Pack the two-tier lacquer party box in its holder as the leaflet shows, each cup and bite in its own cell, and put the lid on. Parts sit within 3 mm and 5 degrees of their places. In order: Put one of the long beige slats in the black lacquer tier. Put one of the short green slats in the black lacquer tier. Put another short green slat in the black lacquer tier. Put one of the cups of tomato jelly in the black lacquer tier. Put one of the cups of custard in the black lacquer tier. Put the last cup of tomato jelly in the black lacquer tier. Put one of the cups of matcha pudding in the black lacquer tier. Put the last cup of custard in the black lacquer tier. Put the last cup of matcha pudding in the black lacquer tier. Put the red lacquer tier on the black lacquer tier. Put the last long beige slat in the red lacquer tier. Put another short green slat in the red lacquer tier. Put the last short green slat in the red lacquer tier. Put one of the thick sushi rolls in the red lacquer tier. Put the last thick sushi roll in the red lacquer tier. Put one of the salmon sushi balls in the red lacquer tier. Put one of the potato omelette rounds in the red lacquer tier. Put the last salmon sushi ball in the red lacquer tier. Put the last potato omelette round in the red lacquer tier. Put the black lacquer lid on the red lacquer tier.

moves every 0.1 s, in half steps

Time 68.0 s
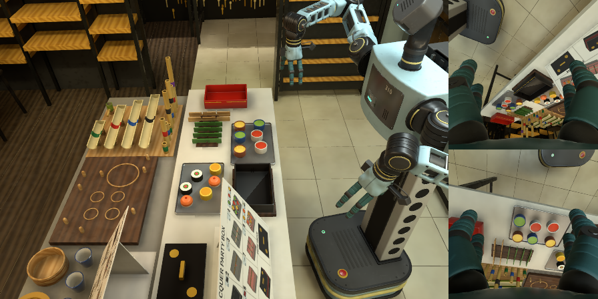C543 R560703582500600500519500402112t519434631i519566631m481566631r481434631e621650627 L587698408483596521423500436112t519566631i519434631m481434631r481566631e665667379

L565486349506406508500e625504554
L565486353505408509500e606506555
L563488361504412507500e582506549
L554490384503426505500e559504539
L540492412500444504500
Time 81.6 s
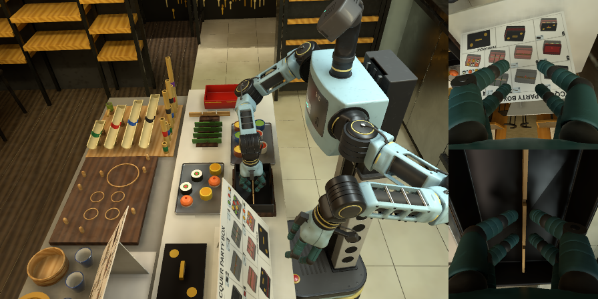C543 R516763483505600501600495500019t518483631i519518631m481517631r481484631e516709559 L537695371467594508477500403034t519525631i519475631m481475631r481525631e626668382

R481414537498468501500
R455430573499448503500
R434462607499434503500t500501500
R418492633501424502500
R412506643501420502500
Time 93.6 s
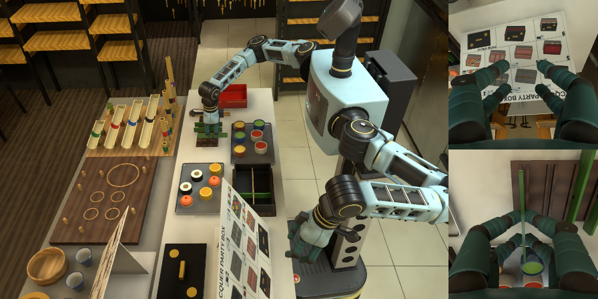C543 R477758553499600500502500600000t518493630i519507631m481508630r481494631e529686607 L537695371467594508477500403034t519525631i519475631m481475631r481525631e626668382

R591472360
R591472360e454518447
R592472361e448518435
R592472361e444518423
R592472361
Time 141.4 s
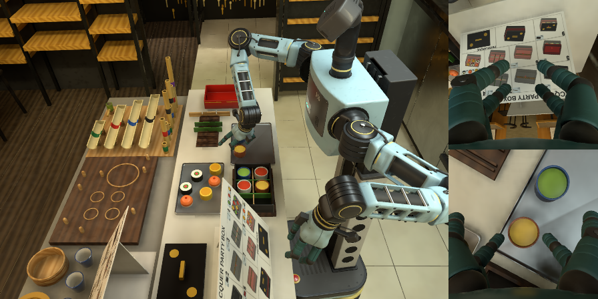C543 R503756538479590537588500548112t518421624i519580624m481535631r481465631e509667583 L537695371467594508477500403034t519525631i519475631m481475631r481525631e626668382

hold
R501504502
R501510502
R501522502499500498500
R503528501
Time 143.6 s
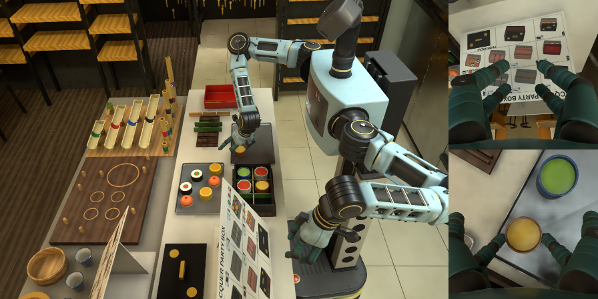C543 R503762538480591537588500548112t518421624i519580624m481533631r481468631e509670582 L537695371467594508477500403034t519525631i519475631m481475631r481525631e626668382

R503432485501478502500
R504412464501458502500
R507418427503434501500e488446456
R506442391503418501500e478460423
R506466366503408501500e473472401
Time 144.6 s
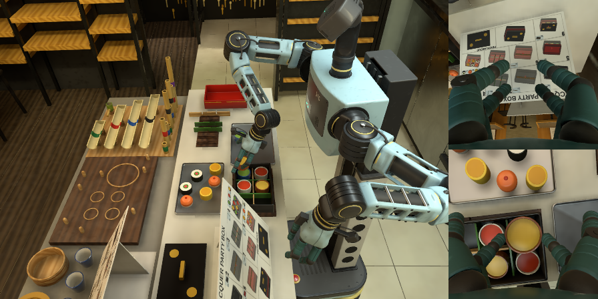C543 R504744497455589504506499600112t518421624i519580624m481533631r481468631e505658557 L537695371467594508477500403034t519525631i519475631m481475631r481525631e626668382

R506484352496402502500
R504488356496404502500
R503516372496406502500e503506453
R503544397495414503500
R501560436494438501500
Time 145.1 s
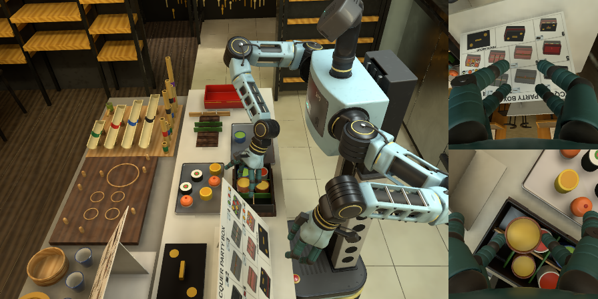C543 R505745468462589475442499582112t518421624i519580624m481533631r481468631e505658545 L537695370467594508477500403034t519525631i519475631m481475631r481525631e626668382

R500556470496466500500
R501536493
hold
R502506504
hold
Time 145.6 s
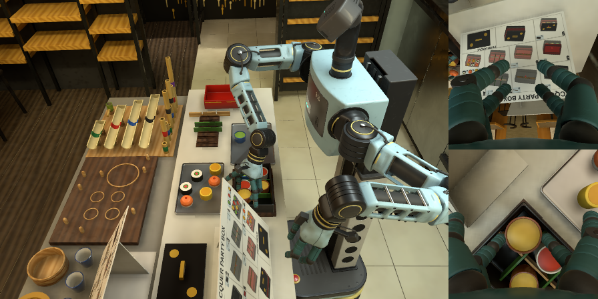C543 R506752464466589468431500572112t518421624i519580624m481533631r481468631e505663544 L537695371467594508477500403034t519525631i519475631m481475631r481525631e626668382

hold
hold
R501504502
R501508502
R501518502
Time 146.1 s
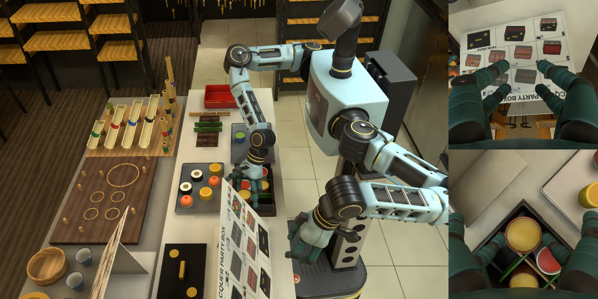C543 R505753464466589468431500572112t518421624i519580624m481533631r481468631e505664544 L537695371467594508477500403034t519525631i519475631m481475631r481525631e626668382

R502524504
R502528504
R502526504
R501520502
R501514502
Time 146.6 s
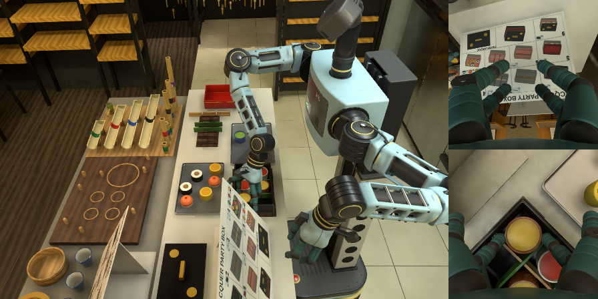C543 R505758464466588468431500572112t518421624i519580624m481533631r481468631e505668543 L537695371467594508477500403034t519525631i519475631m481475631r481525631e626668382

R504508503
hold
hold
hold
R501498502m500502500r500496500
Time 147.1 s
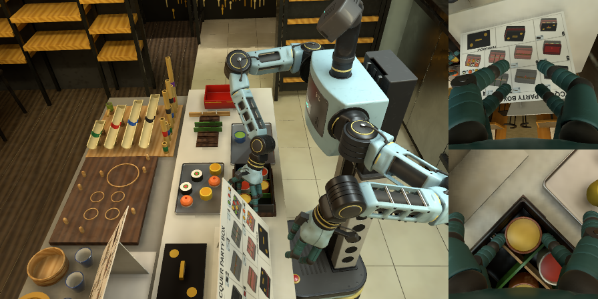C543 R506760464466588468431500572112t518421624i519580624m481533631r481468631e505668542 L537695371467594508477500403034t519525631i519475631m481475631r481525631e626668382

Rm500503500r500494500
Rm500504500r500494500
R501500502m500502500r500497500
Rr500501500
Rm500499500r500502500
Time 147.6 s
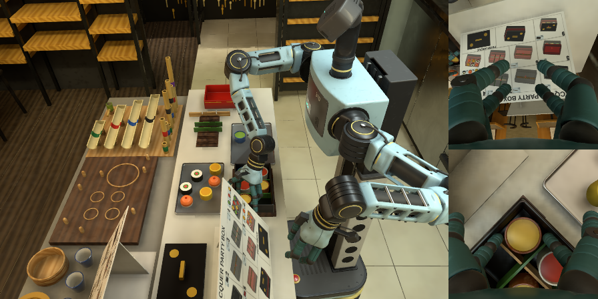C543 R505760464466588468431500572112t518421624i519580624m481536631r481463631e505669542 L537695371467594508477500403034t519525631i519475631m481475631r481525631e626668382

Rr500503500
Rr500502500
Rr500501500
hold
hold
R501486502
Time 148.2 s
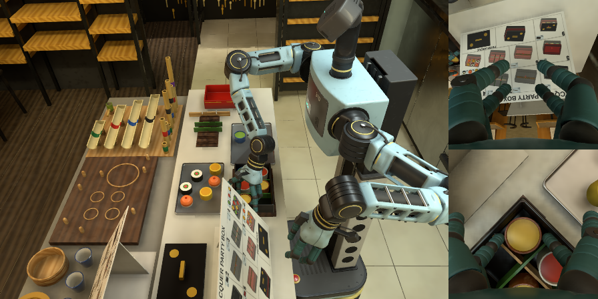C543 R505760464466588468431500572112t518421624i519580624m481536631r481465631e505669542 L537695371467594508477500403034t519525631i519475631m481475631r481525631e626668382

R501470506
R501444520500494500500
R502432542500486500500e499440550
R501446580500478500500e500436590
R501472619502470499500e506446619
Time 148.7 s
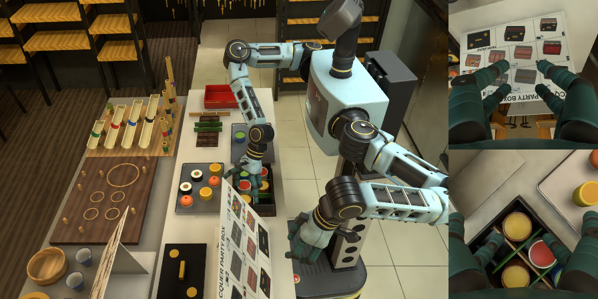C543 R505750469468588466427500568112t518421624i519580624m481536631r481465631e504660550 L537695370467594508477500403034t519525631i519475631m481475631r481525631e626668382

R500494647502466499500e516466647
R501504657504464498500e530496678
R502508659504464498500e552522694
R502508659504464498500e580540695
R502508659504464498500e609544691
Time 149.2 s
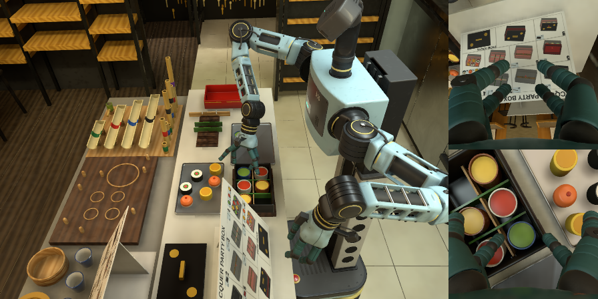C543 R505750500478589460412499548112t518421624i519580624m481535631r481465631e512659586 L537695371467594508477500403034t519525631i519475631m481475631r481525631e626668382

R502508659504464498500e636546677
R503510656504464498500e654554652
R503510656502464499500e669558624
R503510656502464499500e671554593
R503508656504464498500e653540564
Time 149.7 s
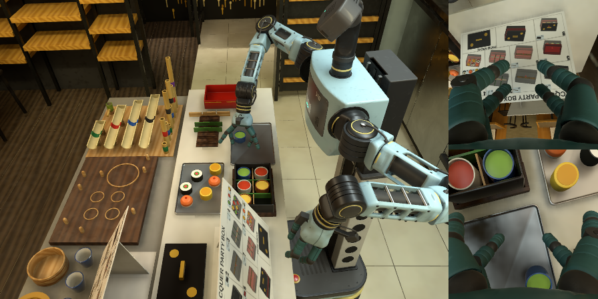C543 R505751532489590457403499524112t518421624i519580624m481535631r481465631e543670618 L537695371466594508477500403034t519525631i519475631m481475631r481525631e626668382

R504510649504466498500
R502512634504468498500
R503520596502476499500
R502528555502484499500
R501524524
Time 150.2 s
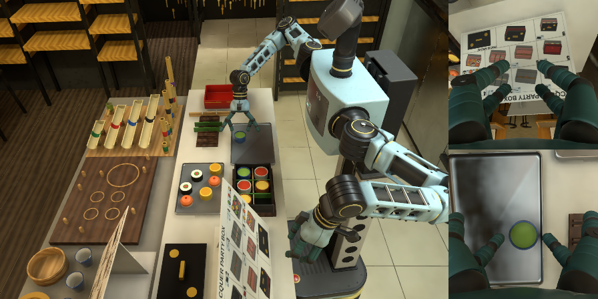C543 R505754556498590456400499504112t518421624i519580624m481535631r481465631e562674623 L537695371467594508477500403034t519525631i519475631m481475631r481525631e626668382

hold
hold
R501500502502500499500
hold
R501500502
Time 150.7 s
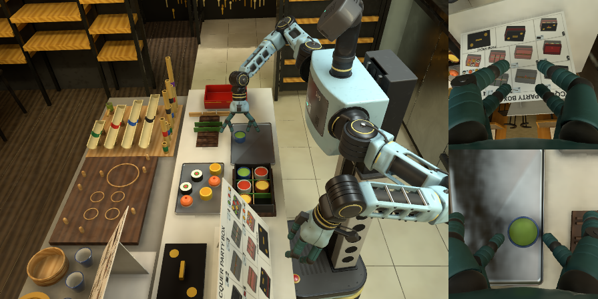C543 R505756557499590457400500502112t518421624i519580624m481535631r481465631e561674623 L537695371467594508477500403034t519525631i519475631m481475631r481525631e626668382

Rm500504500r500495500
hold
Rm500504500
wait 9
R502500499
hold
hold
hold
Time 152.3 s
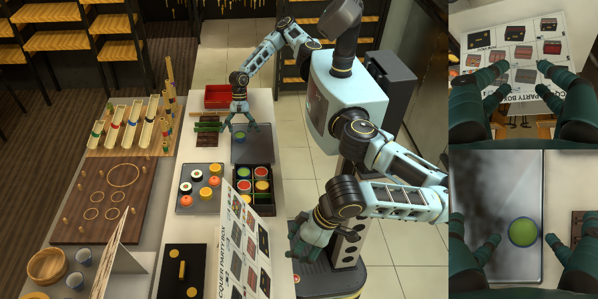C543 R505756557499591458400500502112t518421624i519580624m481540631r481460631e560674623 L537695371467594508477500403034t519525631i519475631m481475631r481525631e626668382

R502504499
R502510499
R503520501
R501528502
R501528502
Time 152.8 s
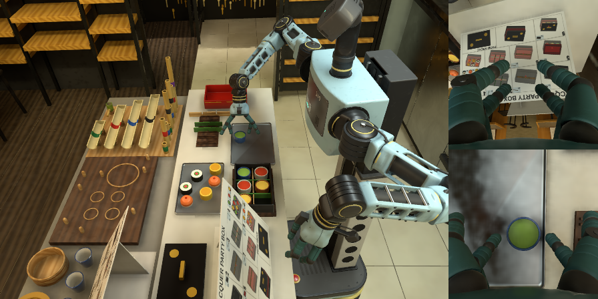C543 R505760557499591458400500502112t518421624i519580624m481540631r481460631e559674623 L537695371467594508477500403034t519525631i519475631m481475631r481525631e626668382

R501522502
R502512499
R502506499
hold
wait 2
Rm500494500r500506500
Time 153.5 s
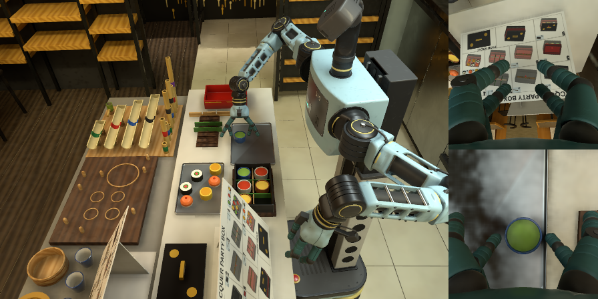C543 R505762557499591458400500502112t518421624i519580624m481540631r481460631e557674622 L537695371467594508477500403034t519525631i519475631m481475631r481525631e626668382

hold
Rm500494500r500506500
Rm500494500r500506500
Rm500495500r500506500
Rm500495500r500506500
Rm500494499r500506499
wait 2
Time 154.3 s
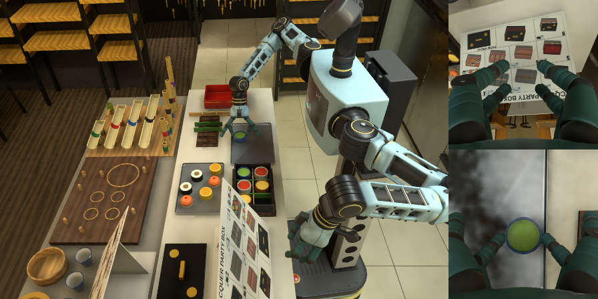C543 R505762557499591458400500502112t518421624i519580624m481533631r481467631e557674622 L537695371467594508477500403034t519525631i519475631m481475631r481525631e626668382

R502484499
R503470494500496500500
R509456461498488501500
R518452423498480501500
R526452381498472501500
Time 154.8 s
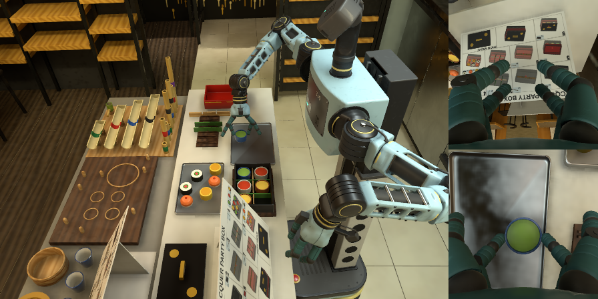C543 R507755550502590457400499495112t518421624i519580624m481533631r481467631e556674622 L537694371467594508477500403034t519525631i519475631m481475631r481525631e626668382

R531454357497468499500
R534458345497464499500
R538460340497464499500
R537460338497464499500
R537460338496464500500
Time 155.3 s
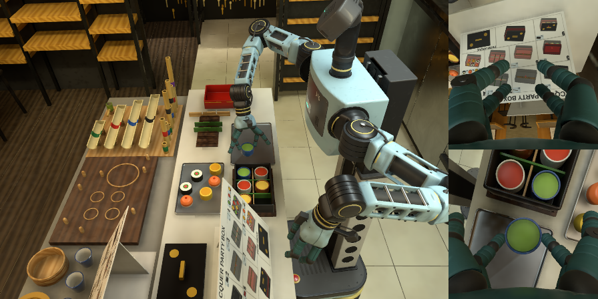C543 R514747518513590459404500471112t518421624i519580624m481533631r481467631e531671611 L537695371467594508477500403034t519525631i519475631m481475631r481525631e626668382

R537458338495464498500
R537458338495464498500e390488359
R537458338495464498500e405486349
R537460338496464500500
R537470338496464500500
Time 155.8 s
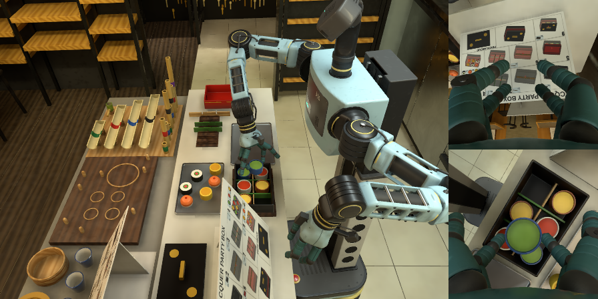C543 R521739484524589462415500447112t518421624i519580624m481533631r481467631e509668582 L537695371467594508477500403034t519525631i519475631m481475631r481525631e626668382

R537486345495464498500
R530530376495468498500
R520572417495474498500
R510586459496484500500
R503572485
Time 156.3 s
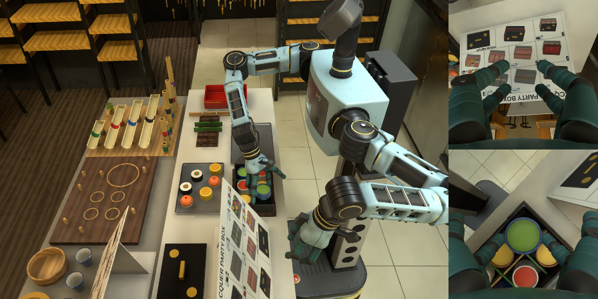C543 R526748463533588466428501431112t518421624i519580624m481533631r481467631e504677556 L537695370467594508477500403034t519525631i519475631m481475631r481525631e626668382

R501542497
hold
hold
hold
hold
